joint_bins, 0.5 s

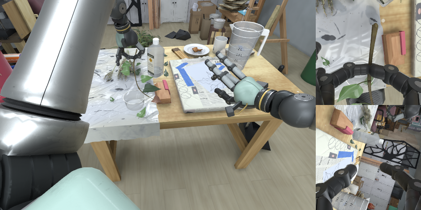R joints 94 26 -100 102 -9 -4 76, 590 184 257, 30 90 -30, -17 36 92, 35, tips 0 -27 145, 23 102 130, 0 25 146, -23 102 130. L joints 130 18 129 71 52 37 -59, 601 591 209, 26 -1 -97, 53 -83 15, 0, tips 0 10 129, 23 -78 145, 0 -4 131, -23 -78 145. Torso joints 665. Camera 119 54 595, 56 46 -69, 63 -77 0

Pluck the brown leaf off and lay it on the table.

94 118 130 114 179 128 96 71 128 128 128 128 128 128 128 128 128 128 128 128 146 130 141 139 100 138 184 1 128 128 128 128 128 128 128 128 128 128 128 128 129
